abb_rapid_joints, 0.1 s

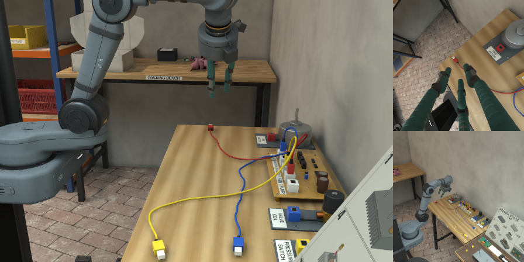R joints -15 13 13 81 -1 104 55, 542 209 162, -1 52 -85, 100 4 2, 39. Torso joints 594. Base. Camera 567 -848 406, -7 94 -34, 100 8 1
MoveAbsJ [-15.5,13.3,12.7,80.6,-1.1,104.3,54.6], vmax, fine, tool0;
g_MoveTo 39.1;
Set_torso [593.9];
Set_base [0.0,0.0,0.0];

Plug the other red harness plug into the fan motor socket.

MoveAbsJ [-17.8,17.0,13.3,88.4,6.9,98.9,58.6], vmax, fine, tool0;
